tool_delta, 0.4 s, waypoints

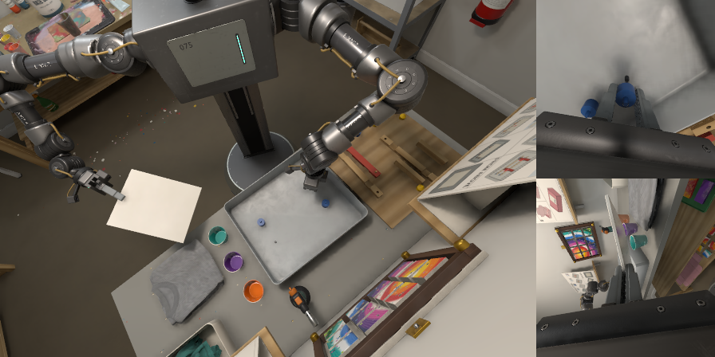R -607 716 246, 83 31 -46, -32 95 8, 3. L 52 867 319, 0 100 0, 30 0 95, 27. Base. Camera 915, -13 92 37, 99 14 0

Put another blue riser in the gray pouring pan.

R500500500501500500497 L510500521500500500474
